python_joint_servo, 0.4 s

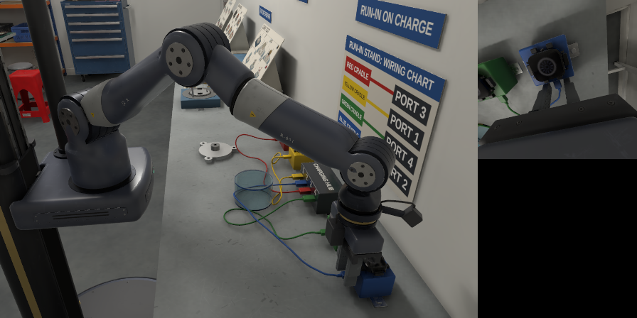R joints 38 66 41 0 73 -38, 558 -390 885, -1 1 -100, -1 -100 -1, 27. Torso joints 508. Base. Camera 305 -851 1379, 11 87 -47, 99 -13 0
arm.servo_j([0.664, 1.156, 0.714, 0.001, 1.278, -0.658])
arm.gripper.move(0.027)
torso.move(0.508)
base.move(0.000, 0.000, 0.000)

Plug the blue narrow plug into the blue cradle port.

arm.servo_j([0.669, 1.116, 0.718, 0.003, 1.311, -0.665])
